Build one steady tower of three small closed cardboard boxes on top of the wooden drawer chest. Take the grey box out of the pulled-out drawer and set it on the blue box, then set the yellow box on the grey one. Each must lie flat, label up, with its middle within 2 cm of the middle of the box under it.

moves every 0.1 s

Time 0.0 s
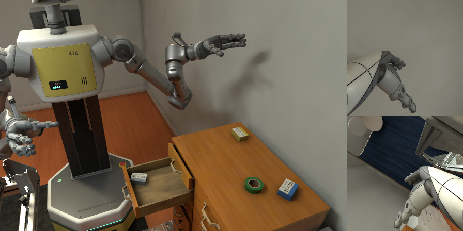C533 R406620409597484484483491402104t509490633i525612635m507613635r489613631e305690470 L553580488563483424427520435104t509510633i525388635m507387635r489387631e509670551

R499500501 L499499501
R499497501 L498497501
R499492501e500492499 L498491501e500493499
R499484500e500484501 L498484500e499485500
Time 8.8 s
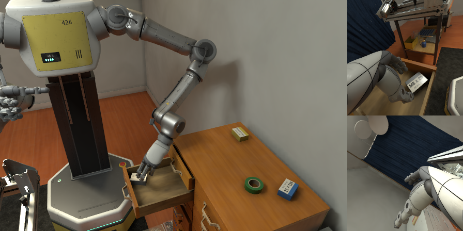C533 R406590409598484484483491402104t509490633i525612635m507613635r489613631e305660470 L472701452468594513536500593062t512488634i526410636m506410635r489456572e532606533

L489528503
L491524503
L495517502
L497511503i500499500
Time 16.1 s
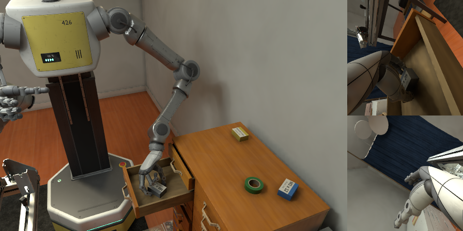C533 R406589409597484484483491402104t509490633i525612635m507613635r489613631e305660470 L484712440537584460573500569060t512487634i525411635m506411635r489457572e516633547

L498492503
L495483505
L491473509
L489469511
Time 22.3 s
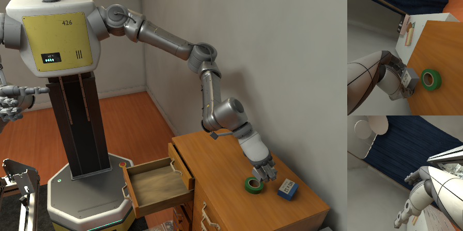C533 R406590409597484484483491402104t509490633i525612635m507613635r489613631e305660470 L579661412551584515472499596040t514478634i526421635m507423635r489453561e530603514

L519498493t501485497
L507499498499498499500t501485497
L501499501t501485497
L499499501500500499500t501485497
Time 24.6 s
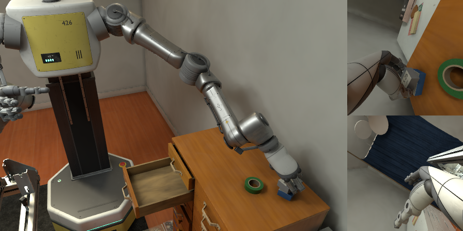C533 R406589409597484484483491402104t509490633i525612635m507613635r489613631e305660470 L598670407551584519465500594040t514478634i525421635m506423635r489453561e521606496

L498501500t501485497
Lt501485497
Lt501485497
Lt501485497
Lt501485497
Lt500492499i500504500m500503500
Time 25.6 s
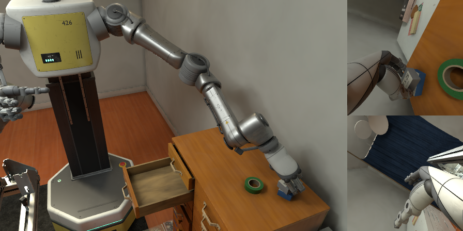C533 R406590409598484484483491402104t509490633i525612635m507613635r489613631e305660470 L598669407551584519466500594044t514480634i526419635m507421636r489453561e521607496

L493484500i500499500m500499500
L490476502499498501500t499504500i500495500m500495500
L489468507497496501500t499507500i500492500m500491500r500502505
L489467514494493502500t499509500i500490500m500489500r500503507e517487526
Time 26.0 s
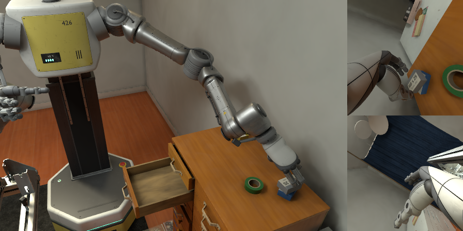C533 R406590409598484485483491402104t509490633i525612635m507613635r489613631e305660470 L595661408550584519463502593053t513484634i526414636m507416636r489454562e525604502

L491471519491489503500r500503507
L492477522489486505500i500497500r500501505
L493480524488485505500r500500504
L493482526487485505500
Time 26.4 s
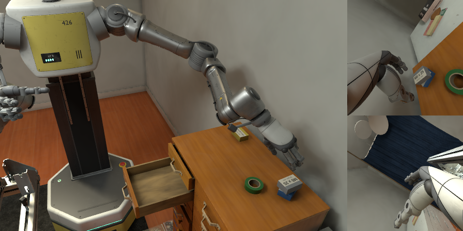C533 R406590409598484485483491402104t509490633i525612635m507613635r489613631e305660470 L591650417542590513445514582066t512490634i526408636m507409636r489457571e531601515

L493484527487485504500
L492487529488484505500
L492490529488484505500
L492492530488485505500
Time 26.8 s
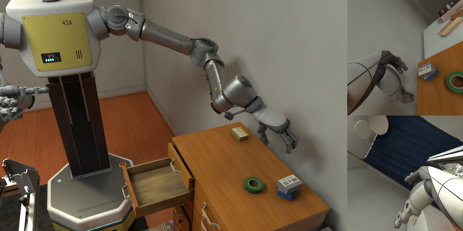C533 R406589409598484485483491402104t509490633i525612635m507613635r489613631e305660470 L588645428534594504428523565066t512490634i526408636m507409636r489456571e533602528

L491495530488485504500
L491496531488484504500e500503528
L490498531488484505500e499503528
L491498531488485505500e498504528
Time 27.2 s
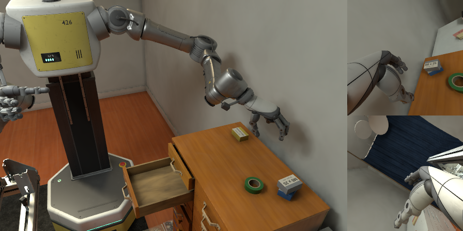C533 R406589409598484485483491402104t509490633i525612635m507613635r489613631e305660470 L584644440528596494414528543066t512490634i526408636m507409636r489456571e534603541

L491500531488485505500e497506527
L491500531488485505500
L491501532488484505500
L490500532488484504500
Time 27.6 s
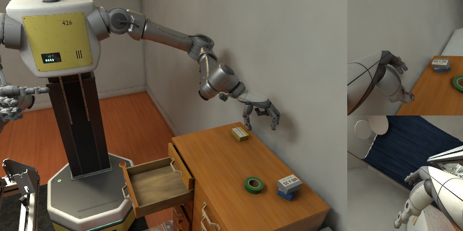C533 R406589409598484485483491402104t509490633i525612635m507613635r489613631e305660470 L581644452524595482406528519066t512490634i526408636m507409636r489456571e532605553

L490501531488484504500
L490501531488485505500e491508525
L490501531488485505500e490509525
L490501531488485504500e489510524
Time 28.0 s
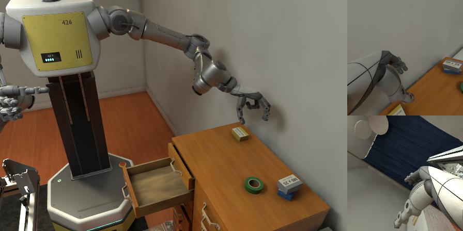C533 R406589409598484485483491402104t509490633i525612635m507613635r489613631e305660470 L578643463523593472403523497066t512490634i526408636m507409636r489456571e528608564

L490502531488484504500e487514524
L490501531488484505500e486514523
L490501531488485505500e484516522
L490503531488485504500e483517521
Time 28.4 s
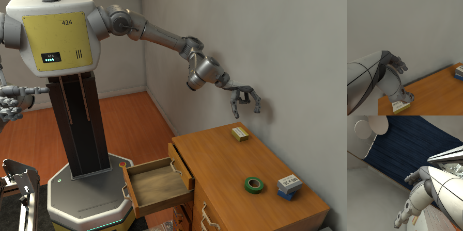C533 R406590409598484485483491402104t509490633i525612635m507613635r489613631e305660470 L574644476525588460406513470066t512490634i526408636m507409636r489456571e522614574

L490504531488484504500e481518520
L490507532488485504500e479518521
L490511533490487504500
L491521531493491503500
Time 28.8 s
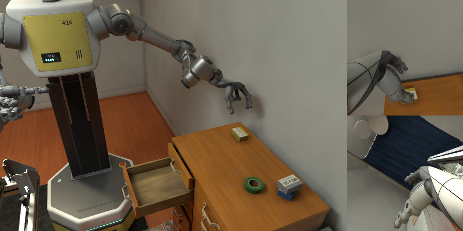C533 R406590409598484485483491402104t509490633i525612635m507613635r489613631e305660470 L570646487529583452412503452066t512490634i526408636m507409636r489456571e514621584

L494531525
L497535515e483512512
L500531504e491510502
L501521498e496507496
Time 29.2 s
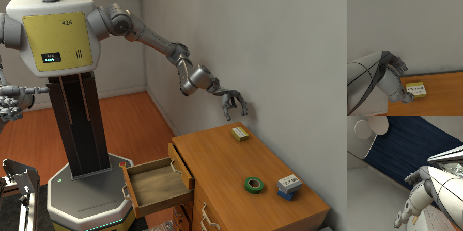C533 R406589409598484485483491402104t509490633i525612635m507613635r489613631e305660470 L570660494529582451414500449066t512490634i526408636m507409636r489456571e506626589

hold
hold
hold
hold
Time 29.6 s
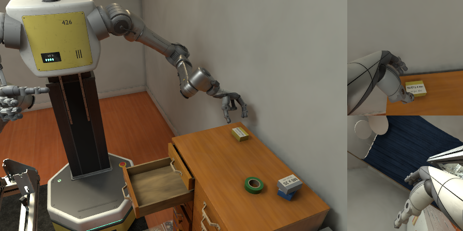C533 R406589409597484484483491402104t509490633i525612635m507613635r489613631e305660470 L570661493530582451414500449066t512490634i526408636m507409636r489456571e506627589

L500505497t500498500i500503500m500502500
L502512493t500499500i500501500
L504520489500499500500t500494499i500503500m500504499r500500498
L505523487t500499500i500501500m500501500r501500500e500512484
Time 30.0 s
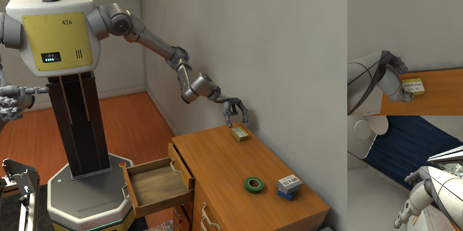C533 R406589409597484484483491402104t509490633i525612635m507613635r489613631e305660470 L571666491530582451414500449061t512488634i526410636m507411635r489456571e506630585

L504523489t500499500i500502500m500501500e500510486
L504518492t500501500i500500499m500499500r500500501
L503514495i500500499
L501510496i500499500
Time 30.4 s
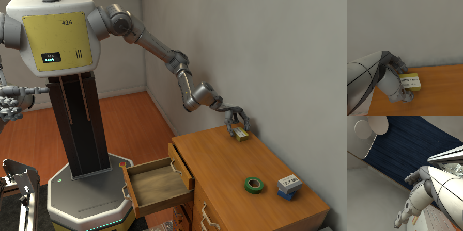C533 R406589409598484484483491402104t509490633i525612635m507613635r489613631e305660470 L573676487530582451414500448060t512487634i526411635m507411635r489456571e505634581

L500505498
hold
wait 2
Lt501497500i500504500m500503500
Lt501495500i500505500m500505500
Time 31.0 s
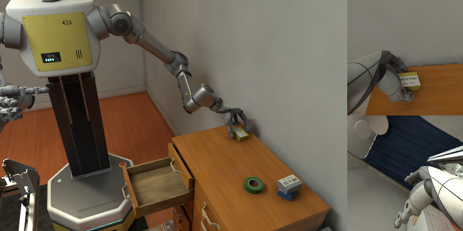C533 R406590409598484484483491402104t509490633i525612635m507613635r489613631e305660470 L573676486530582451414500448059t512487634i526411635m507412635r489456571e505635580

Lt501495500i500505500m500505500
Lt501496500i500505500m500505500
Lt501496500i500505500m500505500
Lt501496500i500505500m500505500
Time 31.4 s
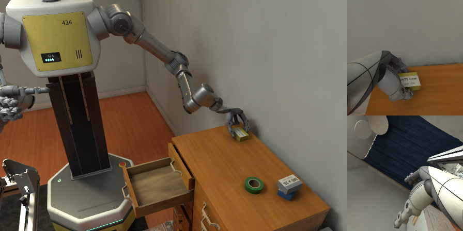C533 R406590409598484484483491402104t509490633i525612635m507613635r489613631e305660470 L573676486530582451414500448048t513482634i526418635m507418635r489456571e505635580

Lt501496500i500505500m500505500
Lt500501500i500504500m501500500
Li500505500
Li500505500m500499500
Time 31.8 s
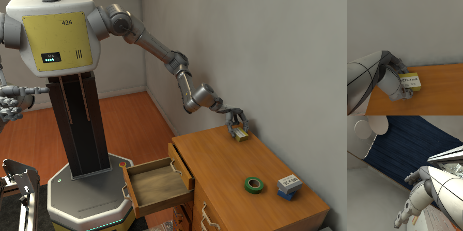C533 R406590409597484484483491402104t509490633i525612635m507613635r489613631e305660470 L573676486530582451414500448043t513481634i526424635m507420635r489456571e505635580

Lt501494499i500501499m499503499
Lt501487498i499502499m499506498r500500497
Lt501483497i499504499m500508498
Lt501485498i499506499r500500497
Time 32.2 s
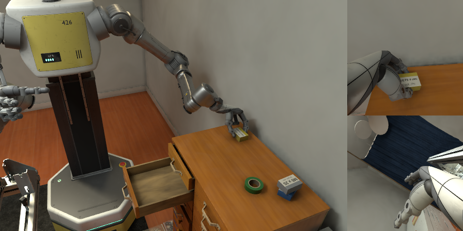C533 R406590409598484484483491402104t509490633i525612635m507613635r489613631e305660470 L573676486530582451414500448040t514478634i525423635m507421635r489456569e505635580

L499494500t501486498i499507499r500500497
L499486499t501487498r500500497
L501477495t501487497r500500497e509492497
L503471489t501486497r500499497e514491490
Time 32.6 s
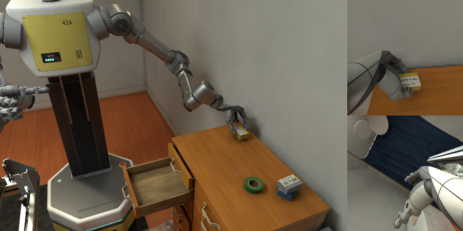C533 R406589409597484484483491402104t509490633i525612635m507613635r489613631e305660470 L574672485530582451414500448039t514478634i525424635m507422635r489456565e506633579

L505471482500499500500t500486497r500499497e515494482
L506475478500498500500t500487498r500499497e514497476
L508479471500498500500t500487498r500499498e515499468
L510483463500498500500t500487497r500499498e515500458
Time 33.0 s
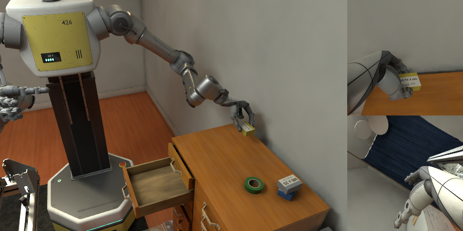C533 R406589409597484484483491402104t509490633i525612635m507613635r489613631e305660470 L576662476531582452415500447039t514478634i525424635m507422635r489455561e512631570

L512486456500497500500t500486497r500499499e514501450
L514489452500497499500t500486497e512500445
L514492450500497499500t500486498e509500443
L515493450500497500500t500486498e507498442
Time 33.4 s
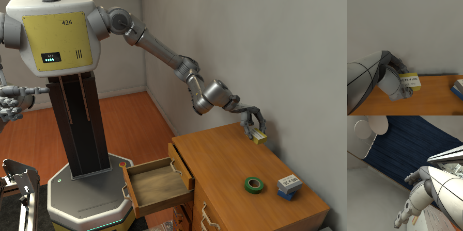C533 R406590409597484484483491402104t509490633i525612635m507613635r489613631e305660470 L583658456533582453418501443039t514478634i525424635m507422635r489454560e517632548

L514494451499497500500t500486498e504495442
L514494451499497500500t500486497e502492442
L514494452t500486497
L513495454500498499500t500486497
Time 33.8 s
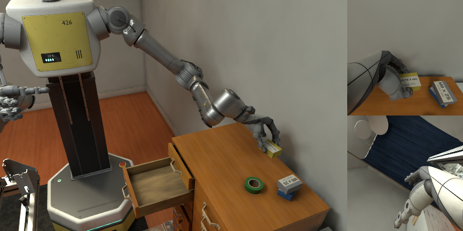C533 R406590409597484484483491402104t509490633i525612635m507613635r489613631e305660470 L589656436534582454420500440039t514478634i525424635m507422635r489454560e518629525

L511495462500498499500t500486497
L507496472500498499500t500486497
L504497483t500486497
Lt500487497
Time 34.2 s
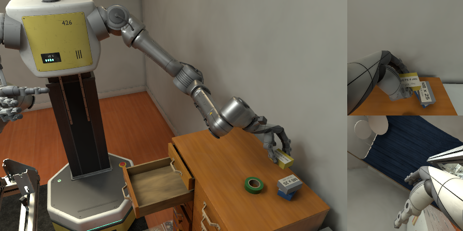C533 R406590409597484484483491402104t509490633i525612635m507613635r489613631e305660470 L593655423536582456422501438039t514478634i525424635m507422635r489454560e517625509

Lt500487497
L499500502499500500500t500486498i500506499
L499499501t499486498
L500500497500501500500t499486498
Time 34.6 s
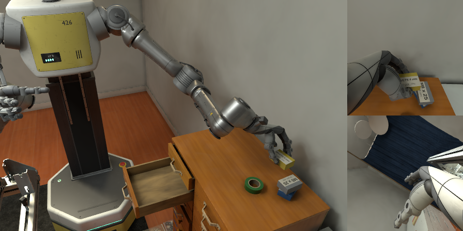C533 R406589409597484484483491402104t509490633i525612635m507613635r489613631e305660470 L593655423536582455422500438039t514478634i526424635m507422635r489454560e516625509

L502500490500502500500t499486497
L506503481500504500500t499486497
L509505473500506499500t499486497
L509508473500506499500t499487497
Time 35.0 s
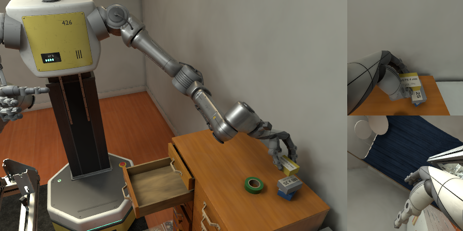C533 R406589409597484484483491402104t509490633i525612635m507613635r489613631e305660470 L595656417534582454419500441039t514478634i526424635m507422635r489454560e515622501

L506511479t499487497
L503512488499502500500t499487497
L500511495t499487498
L499507500t499486498
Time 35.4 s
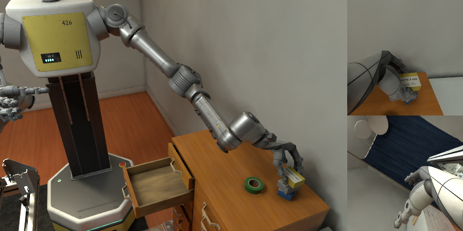C533 R406590409597484484483491402104t509490633i525612635m507613635r489613631e305660470 L598662409531582452416500446039t514478634i526424635m507422635r489454560e512620494

Lt499486498
Lt499486497
Lt499486497
Lt499486497
Lt500493499i500503499m500504499
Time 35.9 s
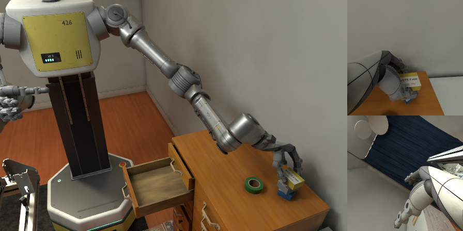C533 R406590409597484484483491402104t509490633i525612635m507613635r489613631e305660470 L598663409532582452416500445039t514478634i526424635m507422635r489454560e512620494

L499498501t500500501i500501500m500501500
L499497501t500501500i500499500m500499500
L499496501e502496498
L497492502t500500499i500498500m500499500e504496501
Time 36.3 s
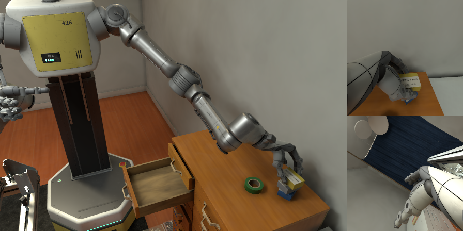C533 R406590409598484484483491402104t509490633i525612635m507613635r489613631e305660470 L598662409532582452416500445043t513481634i526423636m507420635r489454560e512619494

L496486505m500499500e505499506
L493478509t499504500i500495500m500495500e507501513
L488470514t499507500i500490500m500492500r500502505e510503520
L482465520t498509500i500488500m500490500r500503507e512504527
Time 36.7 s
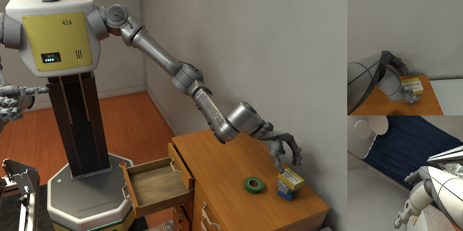C533 R406590409598484485483491402104t509490633i525612635m507613635r489613631e305660471 L595653413532582452416500445055t513485634i526414636m507414635r489456563e516620500

L476464525t498510500i500488500m500489500r500502507e511506531
L473465528t498509500i500490500m500490500r500500506e509506531
L473468528e507505527
L476474523e505503521
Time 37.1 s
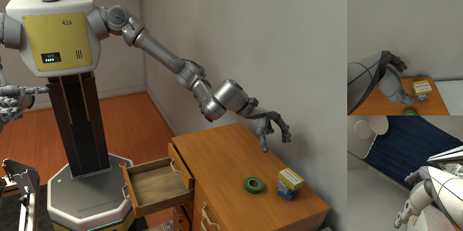C533 R406589409598484485483491402104t509490633i525612635m507613635r489613631e305660470 L584639424532581451416500445077t511495634i526403636m507403635r489456571e520623514

L482480518r500500501
L488487511
hold
hold
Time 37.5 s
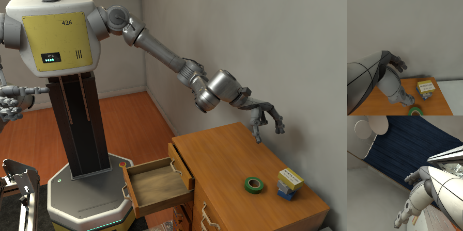C533 R406590409598484485483491402104t509490633i525612635m507613635r489613631e305660470 L581635428532582452416500445078t511496634i526403636m507402635r489456571e521623519

hold
hold
hold
hold
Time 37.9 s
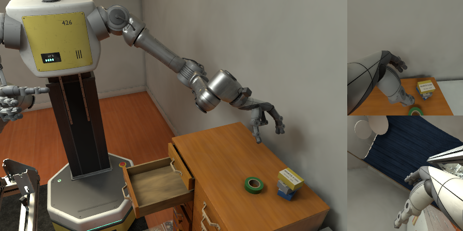C533 R406589409598484485483491402104t509490633i525612635m507613635r489613631e305660470 L581635428532582452416500445078t511496634i526403636m507402635r489456571e521623519

hold
hold
hold
hold
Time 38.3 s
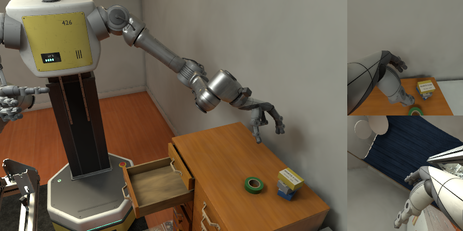C533 R406590409598484484483491402104t509490633i525612635m507613635r489613631e305660470 L581635428531582452416500445078t511496634i526403636m507402635r489456571e521623519

done
